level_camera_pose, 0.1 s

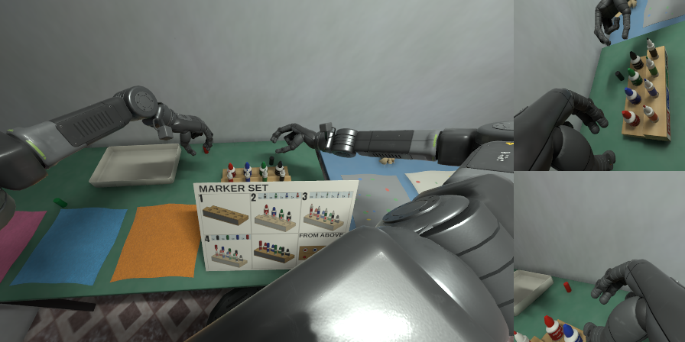R 69 490 499, -82 57 -9, -23 -16 96, 32, tips 14 23 124, 24 70 125, 6 70 126, -10 40 66, -22 39 60. L -182 454 444, 0 100 0, -79 0 -62, 30, tips 15 -24 124, 24 -70 126, 7 -69 126, -10 -40 66, -21 -39 59. Base. Head -30 52. Camera 678, 0 79 61, 100 0 0
R517623375418557491477484596032t500500500i500500500m500500500r500500500l500500500 L454614361500600500421500438030t500500500i500500500m500500500r500500500l500500500 B500500500 E500500

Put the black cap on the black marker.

R517622379426568494475481595032 L454614361500600500421500438031
